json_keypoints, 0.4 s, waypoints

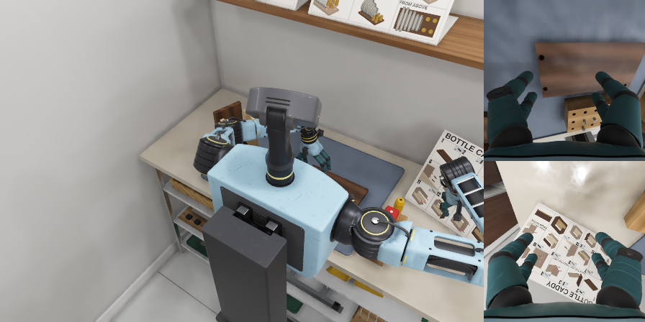R 461 -391 260, 34 -26 -90, -12 94 -32, 90, tips 19 -53 131, 19 53 131, -19 53 131, -19 -53 131. L 537 155 80, 0 -21 -98, -2 -98 21, 90, tips 19 53 131, 19 -53 131, -19 -53 131, -19 53 131. Base. Camera -510 -376 1291, 54 46 -71, 59 -80 -8
{"right": {"points": [420.7, -359.0, 368.5, 467.8, -442.1, 277.5, 454.6, -339.0, 242.6], "thumb": [18.6, -53.0, 131.1], "index": [18.6, 52.8, 131.1], "middle": [-18.6, 52.9, 131.0], "ring": [-18.6, -53.0, 131.3]}, "left": {"points": [537.6, 180.0, 197.3, 536.2, 101.2, 91.5, 538.0, 208.5, 68.4], "thumb": [18.7, 53.0, 131.3], "index": [18.6, -52.9, 131.3], "middle": [-18.6, -53.1, 131.3], "ring": [-18.6, 52.7, 131.1]}, "base": [0.0, 0.0, 0.000]}

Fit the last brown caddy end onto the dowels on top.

{"right": {"points": [446.8, -267.5, 373.1, 516.2, -326.2, 277.4, 447.7, -247.4, 242.6], "thumb": [18.6, -53.3, 131.1], "index": [18.6, 53.2, 131.0], "middle": [-18.6, 52.6, 130.9], "ring": [-18.6, -53.5, 131.2]}, "left": {"points": [537.5, 180.2, 197.3, 536.1, 101.4, 91.5, 537.9, 208.7, 68.4], "thumb": [18.7, 53.1, 131.3], "index": [18.6, -53.2, 131.3], "middle": [-18.6, -53.3, 131.3], "ring": [-18.6, 52.9, 131.1]}, "base": [-0.1, 0.0, 0.000]}
